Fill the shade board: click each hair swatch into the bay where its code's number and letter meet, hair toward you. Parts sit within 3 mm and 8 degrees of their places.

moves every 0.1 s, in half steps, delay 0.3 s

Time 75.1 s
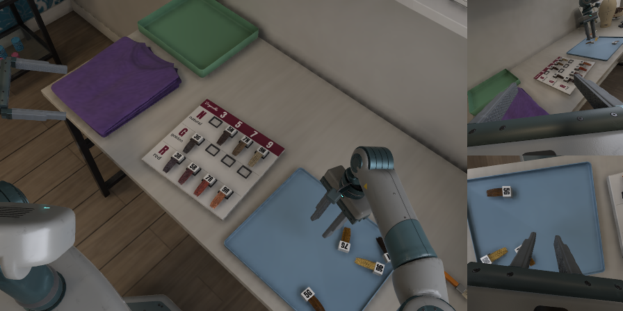C557 R563755363478597487446499584042e582685287 L399709436592534518514514402128e313758385

R551532472503436495500
R535532481502456497500
R521524488501474498500
hold
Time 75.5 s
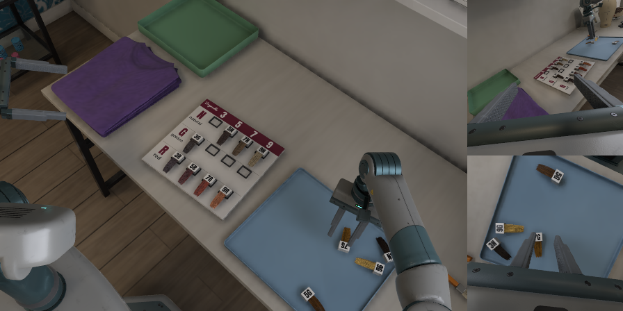C557 R575759357490598481411500547042e583686285 L399709436592534518514514402128e313758385

hold
hold
hold
R501502498500500500497
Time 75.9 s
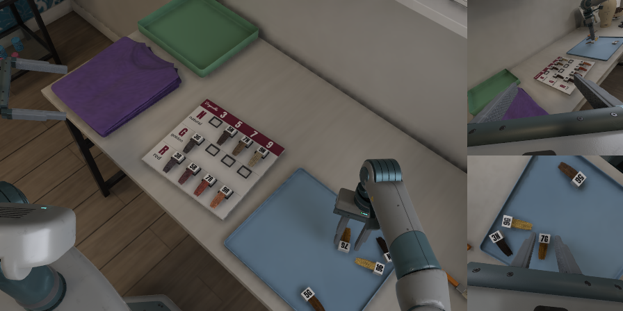C557 R578762356493598481406500533042e583688284 L399709436592534518514514402128e313758385

R500518500503500500500
R500536500
R500540500
R500534500
hold
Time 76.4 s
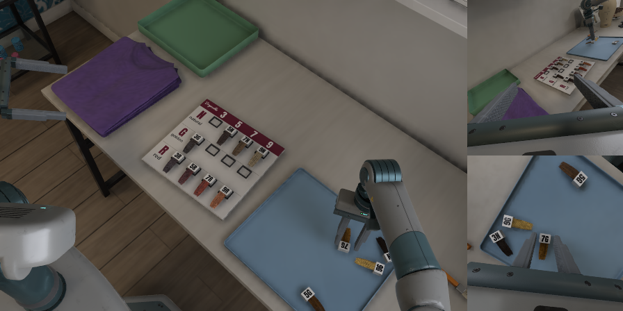C557 R579763356494598481405500532039e583688284 L399709436592534518514514402128e313758385

R500508497500500500461
R500502497
hold
hold
